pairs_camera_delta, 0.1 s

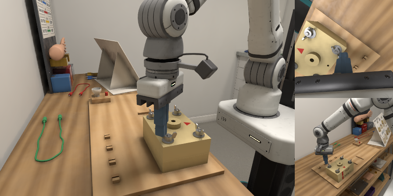R 30 69 408, 1 93 35, -54 30 -79, 0. Camera 328, 0 -94 -35

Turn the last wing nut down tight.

position x=+15 y=-10 z=+7 rotation rx=+0.1 ry=-0.2 rz=+0.0 grip=+28
